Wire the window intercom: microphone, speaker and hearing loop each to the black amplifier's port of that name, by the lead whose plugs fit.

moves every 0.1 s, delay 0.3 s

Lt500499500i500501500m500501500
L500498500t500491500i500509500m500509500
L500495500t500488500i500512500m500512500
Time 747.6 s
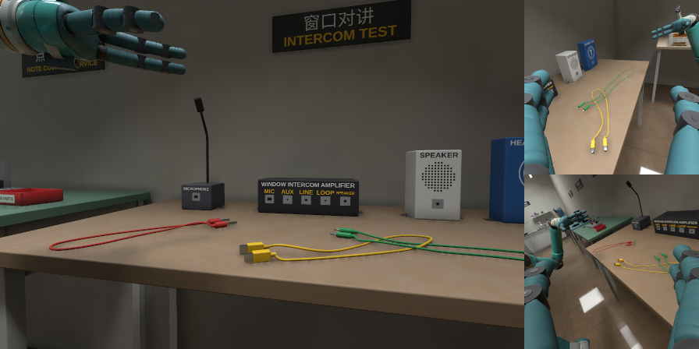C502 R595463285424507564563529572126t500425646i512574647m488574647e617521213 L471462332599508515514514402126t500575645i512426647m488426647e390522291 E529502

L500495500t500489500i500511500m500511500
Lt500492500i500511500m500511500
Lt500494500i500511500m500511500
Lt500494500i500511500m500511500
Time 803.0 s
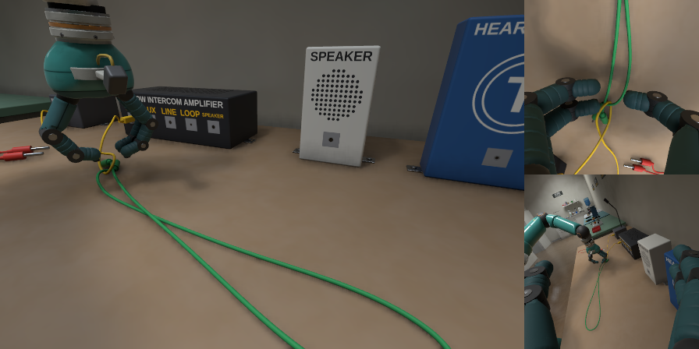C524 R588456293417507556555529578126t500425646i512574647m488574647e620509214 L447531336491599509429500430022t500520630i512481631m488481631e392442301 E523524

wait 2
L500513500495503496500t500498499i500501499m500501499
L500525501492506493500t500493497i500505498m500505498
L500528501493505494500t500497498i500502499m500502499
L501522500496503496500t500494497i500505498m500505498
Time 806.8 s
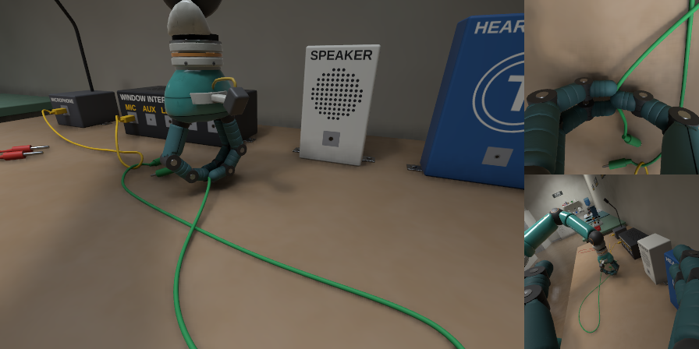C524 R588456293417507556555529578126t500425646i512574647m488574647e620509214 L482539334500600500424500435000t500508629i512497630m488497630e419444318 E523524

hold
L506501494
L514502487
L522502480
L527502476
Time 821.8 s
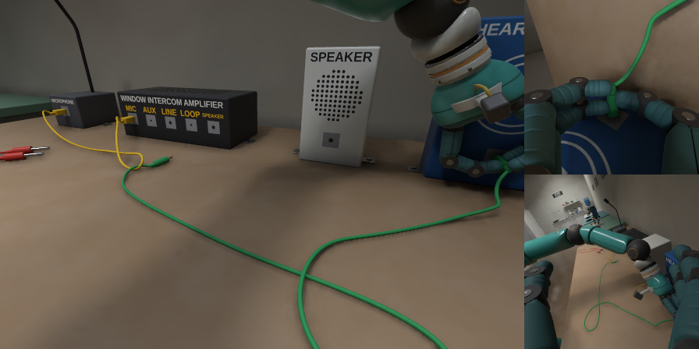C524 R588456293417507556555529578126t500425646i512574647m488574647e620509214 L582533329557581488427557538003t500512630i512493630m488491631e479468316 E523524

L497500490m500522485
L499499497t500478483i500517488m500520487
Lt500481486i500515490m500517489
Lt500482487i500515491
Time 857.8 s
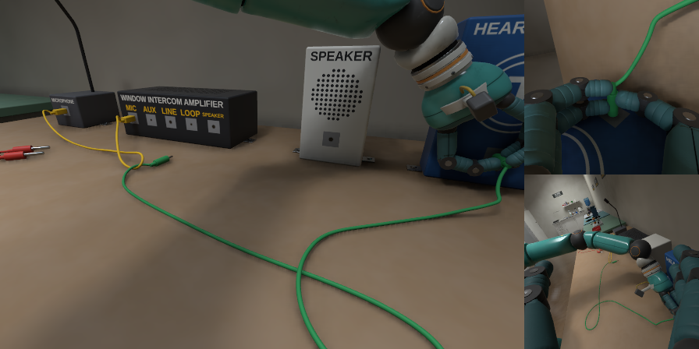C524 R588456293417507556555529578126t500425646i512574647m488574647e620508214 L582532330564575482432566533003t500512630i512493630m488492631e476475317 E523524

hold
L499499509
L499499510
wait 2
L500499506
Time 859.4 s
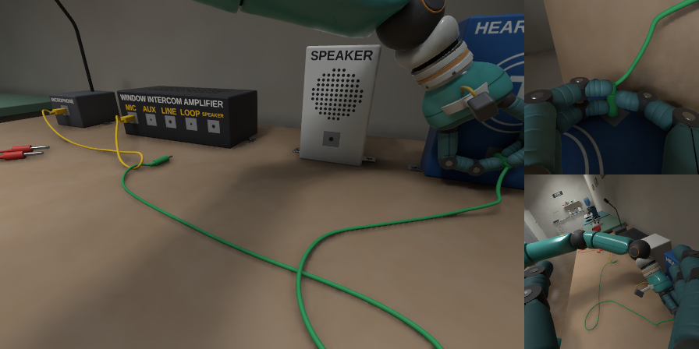C524 R588456293417507556555529578126t500425646i512574647m488574647e620508214 L582532330564575482432566533002t500512630i512493630m488491631e475475317 E523524

L499499499t500508501i500492501m500493501
L491492497t500503501i500497501
L482484494t500500501e479482510
L477479485t500499500i500501500
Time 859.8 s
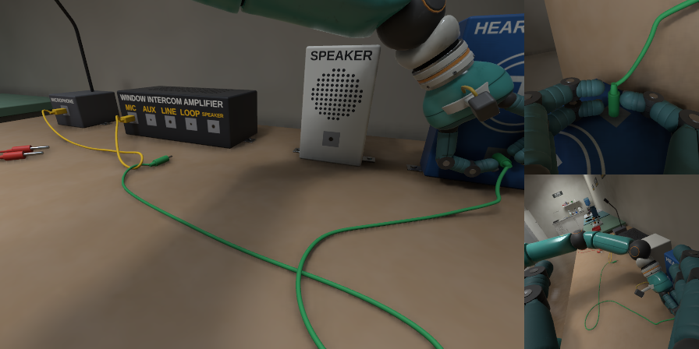C524 R588456293417507556555529578126t500425646i512574647m488574647e620508214 L583532330564575482432566533018t500518629i512483630m488483630e475475317 E523524

L477480478i500501500
L485488483
Lt500499500
hold
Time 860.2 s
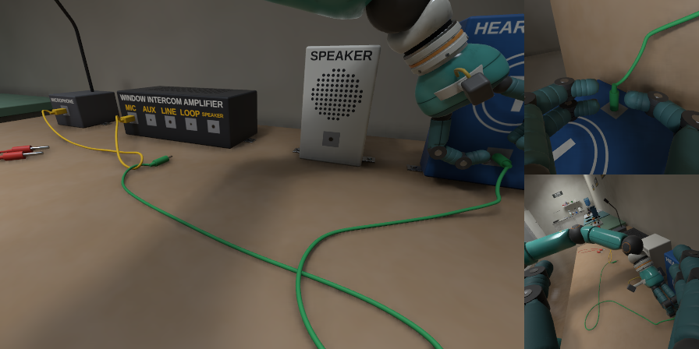C524 R588456293417507556555529578126t500425646i512574647m488574647e620508214 L576526326564575483432566533024t500521630i512480631m488480631e467468321 E523524

hold
hold
hold
L488499503503499499500
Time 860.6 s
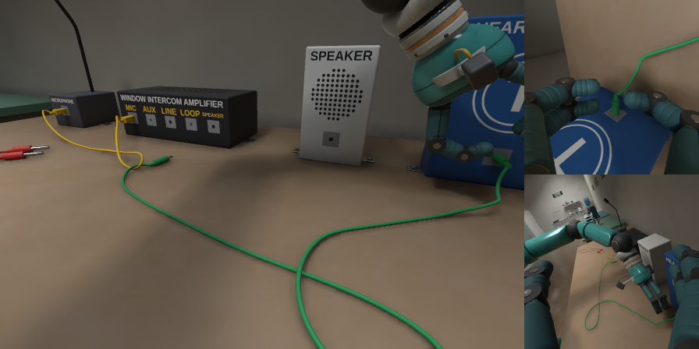C524 R588456293417507556555529578126t500425646i512574647m488574647e620509214 L572523322564575482432566533023t500521630i512481631m488480631e463465322 E523524

L474497507507497498500
L460495511510496497500e459476505
L452496512511496497500e454473502
L448497513510496498500e452475498
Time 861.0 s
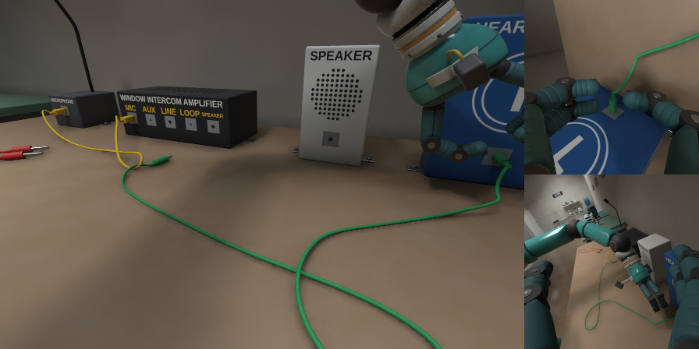C524 R588456293417507556555529578126t500425646i512574647m488574647e620508214 L571523323564575484432565534022t500520630i512481631m488480631e461464323 E523524

L448497514509496500500e453480495
L448497514509496502500
L448500514508497503500
L449499514507497503500
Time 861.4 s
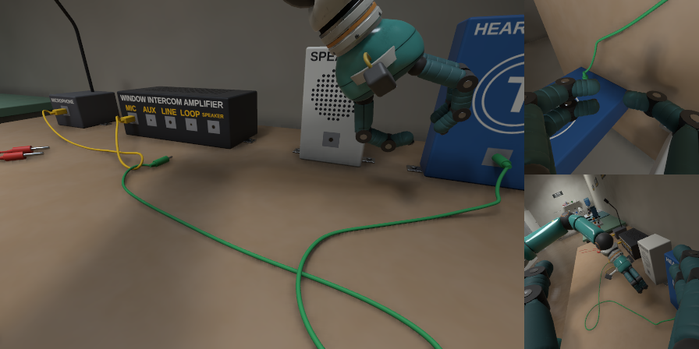C524 R588456293417507556555529578126t500425646i512574647m488574647e620509214 L549521329568573501433562540022t500520630i512481631m488480631e441454323 E523524

L448500514506497505500
L448500515505498506500
L448501515505498507500e466490483
L449502514504498508500e470491483
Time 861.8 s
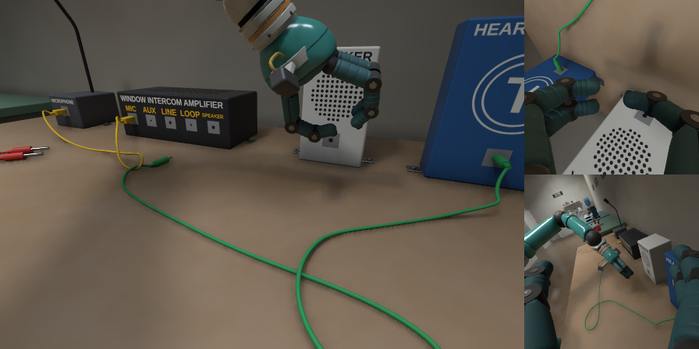C524 R588456293417507556555529578126t500425646i512574647m488574647e620509214 L526520335565575513428555543022t500520630i512481631m488480631e422449320 E523524

L450501514502498510500e473492482
L449502515500498513500e478492484
L450504515499498515500
L451504515498499516500
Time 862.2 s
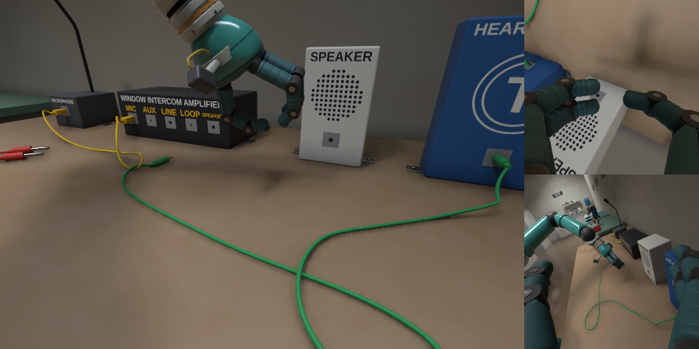C524 R588456293417507556555529578126t500425646i512574647m488574647e620509214 L503521342556580520422544544022t500520630i512481631m488480631e406446312 E523524

L451506515497499517500
L454508514496499518500
L457510514495499518500
L462512512495499517500
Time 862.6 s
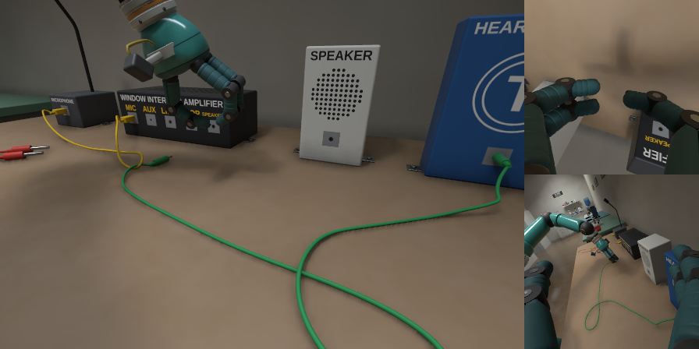C524 R588456293417507556555529578126t500425646i512574647m488574647e620508214 L481522348537591519413526542022t500520630i512481631m488480631e398443306 E523524

L467513510496499515500e507499505
L474513508497499511500e506498504
L481511507499499506500
L490507503
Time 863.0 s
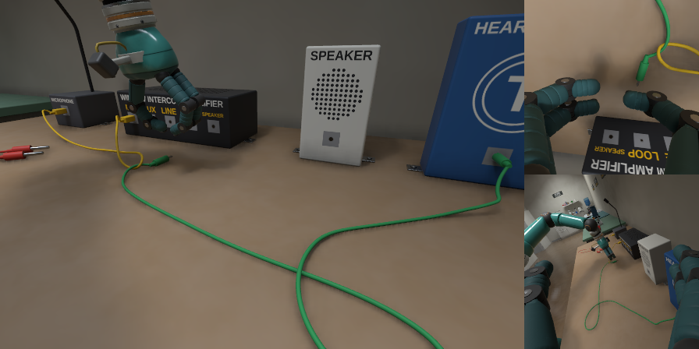C524 R588456293417507556555529578126t500425646i512574647m488574647e620508214 L462527353513598513408506539022t500520630i512481631m488480631e397443306 E523524

L496502501500500501500
hold
hold
hold
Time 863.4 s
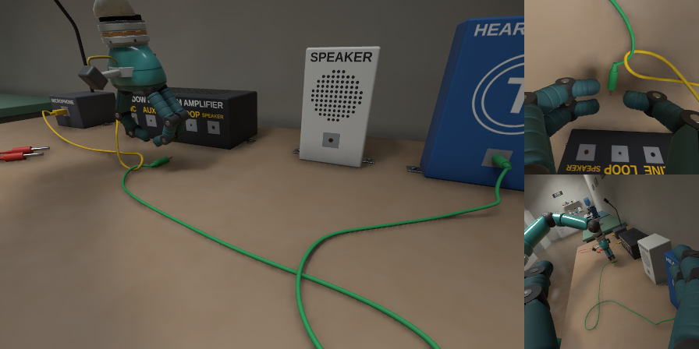C524 R588456293417507556555529578126t500425646i512574647m488574647e620509214 L455531356505599512408500539022t500520630i512481631m488480631e398444307 E523524

hold
Lt500509500i500491500m500492500
Lt500515503i500483506m500483506
Lt500516506i500483507m500483507
Li500489506m500489506
hold
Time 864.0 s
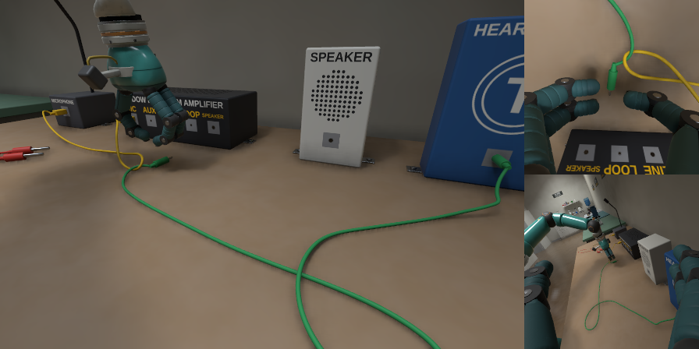C524 R588456293417507556555529578126t500425646i512574647m488574647e620509214 L455531356504599511408499539026t500522630i512479631m488479631e399444307 E523524

Lt500501501
hold
hold
L503504498500502500500t500501501
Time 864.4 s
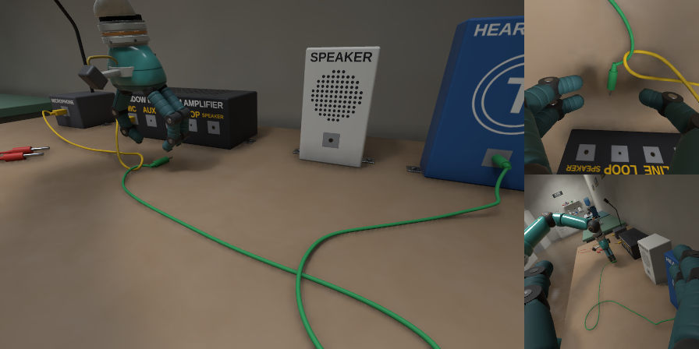C524 R588456293417507556555529578126t500425646i512574647m488574647e620509214 L455531356504599511408500539058t500537636i512463638m488463638e398444307 E523524

L509510493500505500500
L511515492500505500500t500501501
L508518494500504499500
L505516496
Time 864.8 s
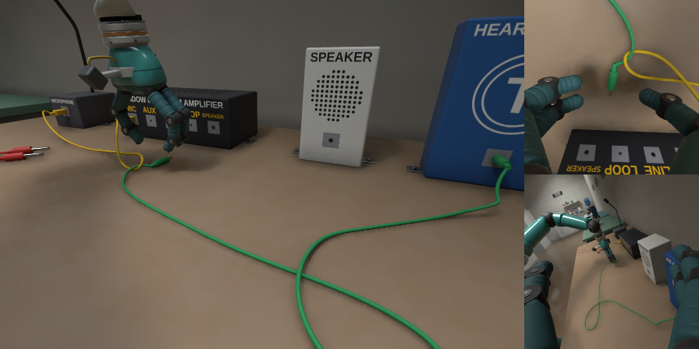C524 R588456293417507556555529578126t500425646i512574647m488574647e620509214 L456532355504599511408500540058t500538636i512463638m488462638e399444307 E523524

L502508498500501500500
hold
L500500500
hold
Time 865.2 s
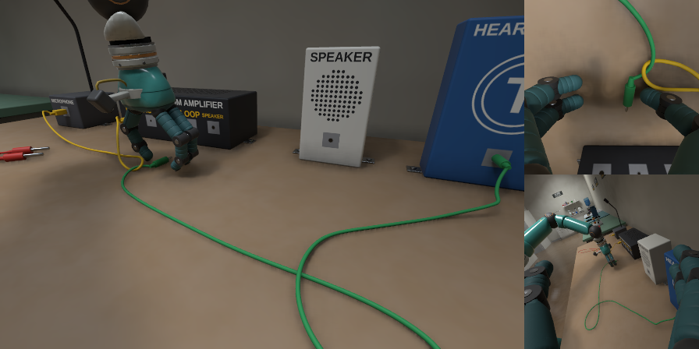C524 R588456293417507556555529578126t500425646i512574647m488574647e620509214 L459539353506599511411500545059t500539637i512463638m488462638e401447309 E523524

L500501500500499500500t500495494i500508492m500508492
L499503501499497500500t500488492i500512492m500512492
L500504501499497500500i500511494m500511494
L502503500i500509498m500509498
L503502499t500502503m500505500
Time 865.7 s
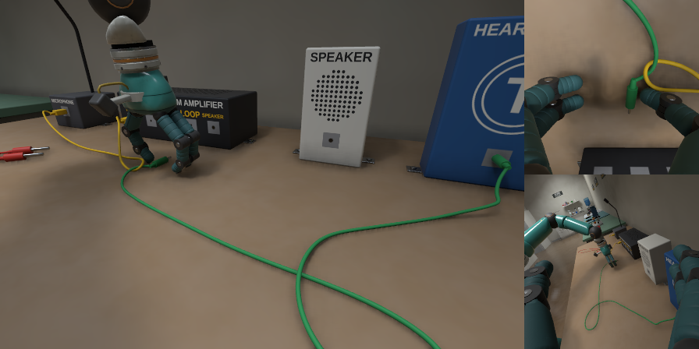C524 R588456293417507556555529578126t500425646i512574647m488574647e620509214 L459539353505599511411500545056t500537636i512465637m488465636e401447310 E523524

L503501499t500510507i500505500m500505500
L503501499t500505502i500502499m500502499
L502501499t500499498i500503499m500503499
L501501499t500495496i500503499m500503499
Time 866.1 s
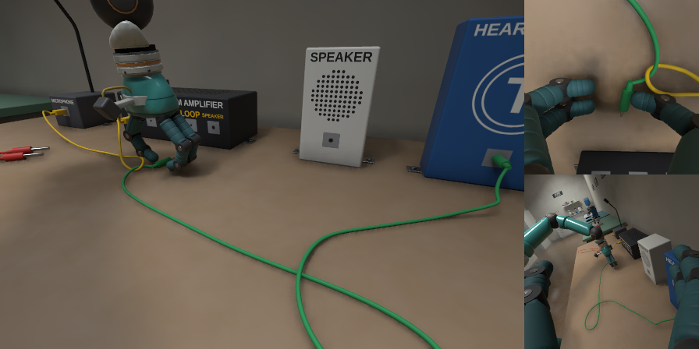C524 R588456293417507556555529578126t500425646i512574647m488574647e620509214 L460541353505599510409500543034t500528630i512477631m488477631e402447310 E523524

L501501499t500496497
L501502500t500496497i500503499m500503499
Lt500493497i500505499m500506499
L500501500i500506499m500506499
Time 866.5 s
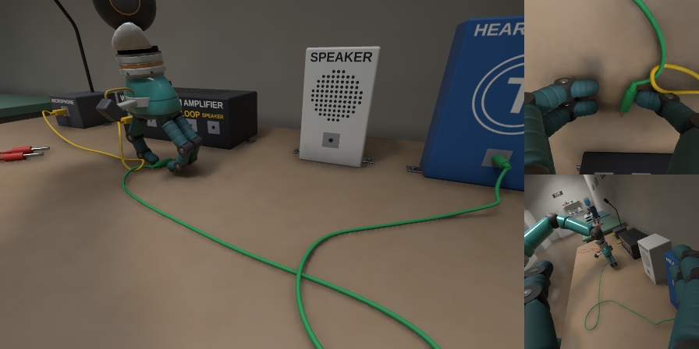C524 R588456293417507556555529578126t500425646i512574647m488574647e620509214 L461541352505599510410500543034t500531631i512481630m488480630e403447311 E523524

Lt500495499i500505500m500505500
Lt500496499i500505500m500505500
Lt500495502i500494502m500494502
hold
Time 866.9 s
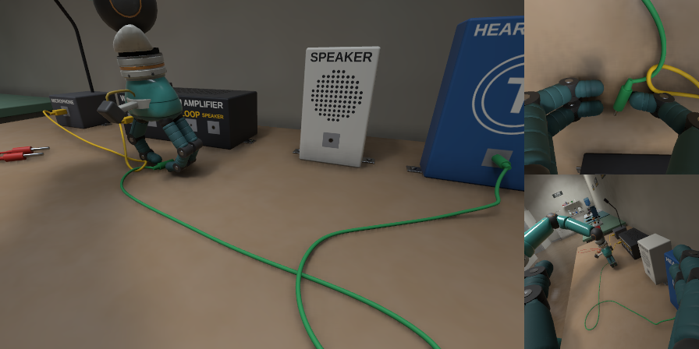C524 R588456293417507556555529578126t500425646i512574647m488574647e620509214 L461542352505599510410500543023t500525628i512485629m488485629e403448311 E523524

Lt500497502
Lt500498501
hold
Lt500499500
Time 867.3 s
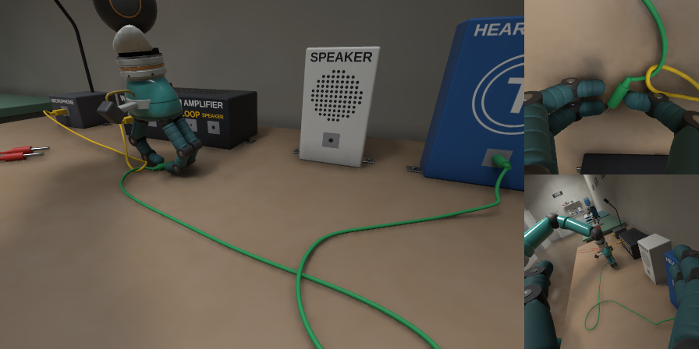C524 R588456293417507556555529578126t500425646i512574647m488574647e620509214 L461542352505599510410500543019t500521630i512484630m488484630e403448311 E523524

hold
L499500500500503500500t500500499
L498501499501509500500
L497501498501514499500
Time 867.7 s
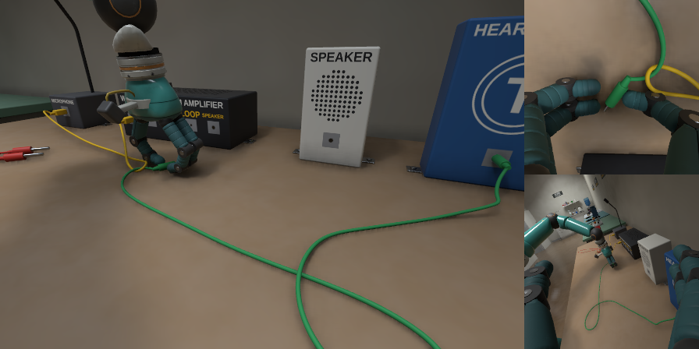C524 R588456293417507556555529578126t500425646i512574647m488574647e620509214 L461542352505599510410500543021t500519630i512481631m488481631e403448311 E523524

L497501498500516499500t500501500
L497501499500516500500
L498501499500516500500t500501500e497498499
L498500499500513500500
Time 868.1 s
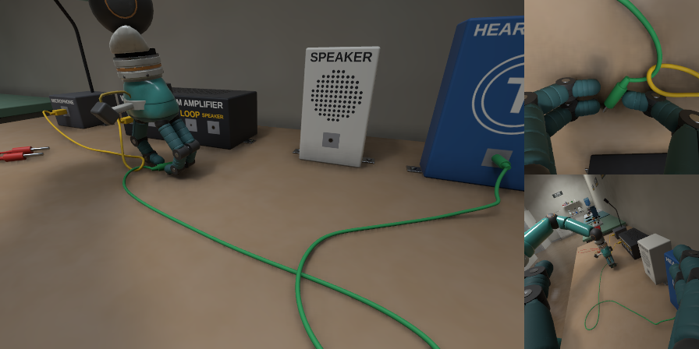C524 R588456293417507556555529578126t500425646i512574647m488574647e620509214 L460542352507599511415500553021t500519630i512481631m488481631e401448310 E523524

hold
hold
L500501500500500500500
hold
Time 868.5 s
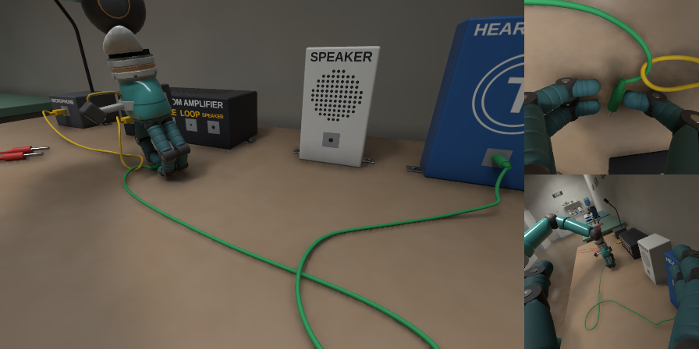C524 R588456293417507556555529578126t500425646i512574647m488574647e620509214 L459542351509599509429500571022t500520630i512481631m488481631e400448309 E523524

Lt500495500i500504500m500504500
L500502500i500505500m500505500
L500505500t500495500i500505500m500505500
Lt500499500i500505500m500505500
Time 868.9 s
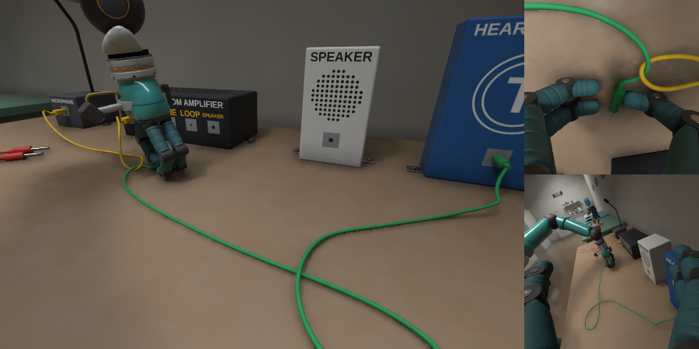C524 R588456293417507556555529578126t500425646i512574647m488574647e620509214 L459542351509599509430500572022t500520630i512481631m488481631e400448309 E523524

Lt500502500i500504501m500505500
Lt500502500i500499501m500501500
Lt500492495i500504498m500506496
L498503500t500483489i500510494m500512491
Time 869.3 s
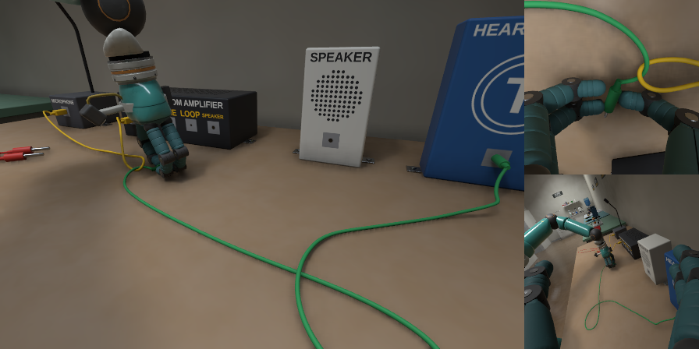C524 R588456293417507556555529578126t500425646i512574647m488574647e620509214 L459543351509599509430500572012t500515629i512487629m488486631e400448310 E523524

Lt500479485i500515491m500517488
Lt500483488m500516490
Lt500482488i500516492m500518490
L500497500t500482489i500515493m500517491
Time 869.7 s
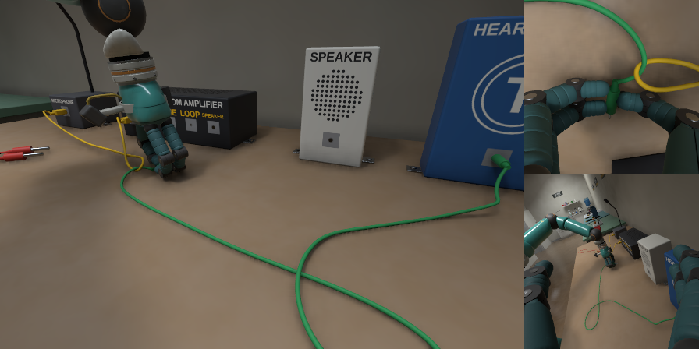C524 R588456293417507556555529578126t500425646i512574647m488574647e620509214 L459543351509599508430500572006t500512627i512490628m488489629e400448310 E523524

L499491500t500483489i500514493m500516491
L500485500t500485491i500513493m500514492
L500483499t500489493i500510495m500512494
L501488500t500492495i500507496m500509495
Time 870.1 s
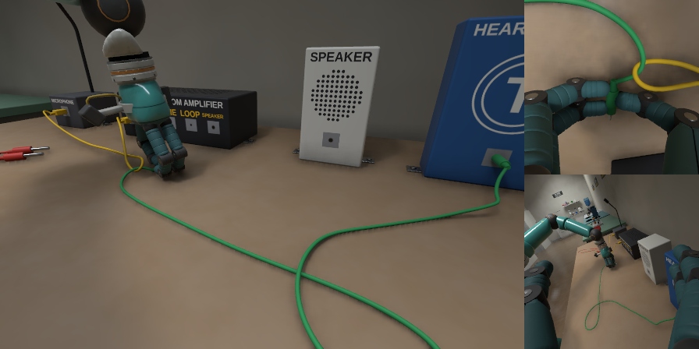C524 R588456293417507556555529578126t500425646i512574647m488574647e620509214 L459543351509599508430500572004t500511627i512490629m488490629e400448309 E523524

Lt500495497i500505497m500506497
L500500500
Lt500495498i500504498
Lm500505498
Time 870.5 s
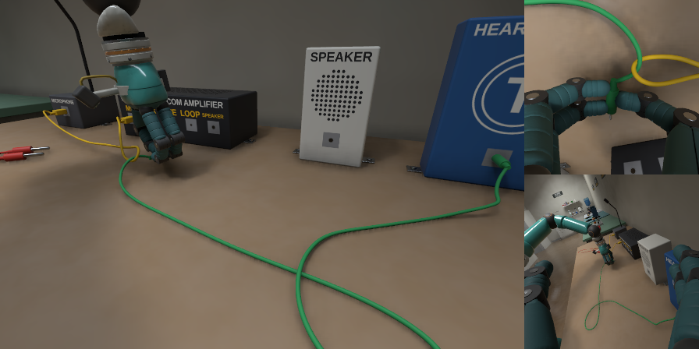C524 R588456293417507556555529578126t500425646i512574647m488574647e620509214 L459537351509599509430500572005t500512628i512490629m488490630e399446308 E523524

Lt500495497
L500499500t500491496i500507497m500508497
L500494502501498503500t500486492i500511494m500512493
L500489504503496506500t500484490i500513493m500514492
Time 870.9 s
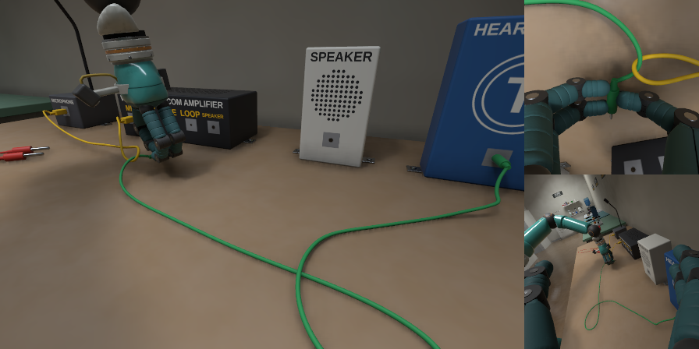C524 R588456293417507556555529578126t500425646i512574647m488574647e620509214 L459537351509599509430500572006t500513629i512490629m488490630e399446308 E523524

L499486507505494509500t500484490i500514492
L498485510506492512500
L497488515507490513500i500514491m500515491e520490509
L496493518507490513500
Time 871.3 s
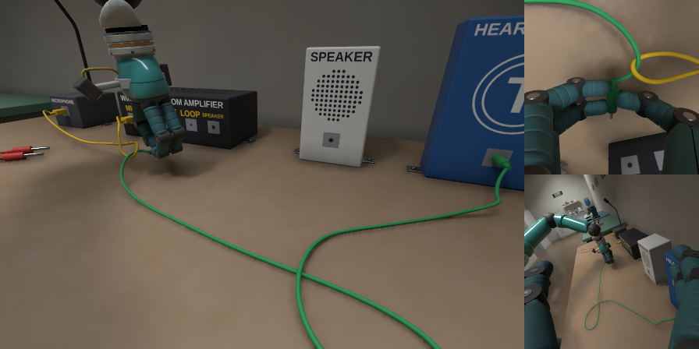C524 R588456293417507556555529578126t500425646i512574647m488574647e620509214 L459535351506599510429497570005t500512629i512490630m488490631e400445308 E523524

L496497519507491513500
L497501520507491513500
L498504521508490512500
L500506521508490512500
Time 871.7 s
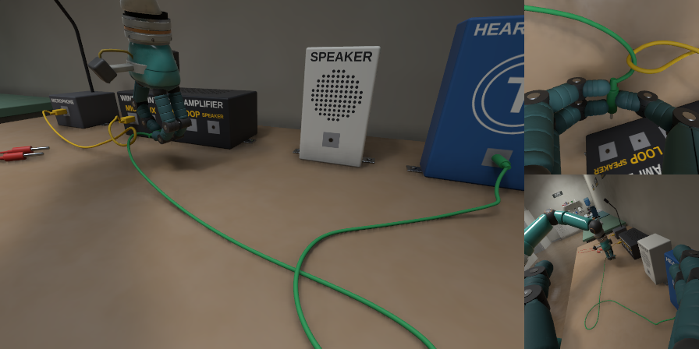C524 R588456293417507556555529578126t500425646i512574647m488574647e620509214 L457529358485597520422476558004t500512629i512491630m488490631e407442312 E523524

L502508520508491511500
L503509518508493510500
L504508515506495508500
L504506512504496505500
